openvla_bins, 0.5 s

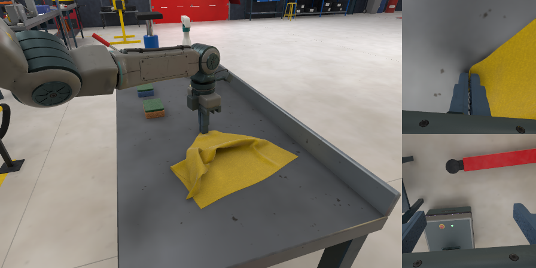R 427 236 -63, 1 86 52, 29 49 -82, 110. L 9 -16 732, 2 85 52, 50 44 -74, 2. Camera 1260, -1 -86 -52

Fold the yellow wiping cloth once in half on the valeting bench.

128 128 128 128 128 128 255 140 116 93 128 103 108 5
